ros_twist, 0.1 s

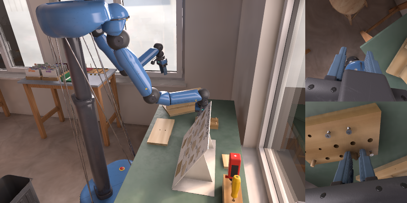R 583 -271 848, 25 30 -92, -76 65 0, 17. L 593 262 1003, 20 2 -98, 3 -100 -1, 39. Base. Camera -265 -1304 1648, 38 81 -46, 89 -45 -6

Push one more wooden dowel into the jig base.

right_twist: {linear: {x: 0.000, y: 0.000, z: 0.000}, angular: {x: 0.00, y: 0.00, z: 0.00}}
right_gripper: {position: 0.000}
left_twist: {linear: {x: 0.000, y: 0.000, z: 0.000}, angular: {x: 0.00, y: 0.00, z: 0.00}}
left_gripper: {position: 0.039}
cmd_vel: {linear: {x: 0.000, y: 0.000}, angular: {z: 0.00}}
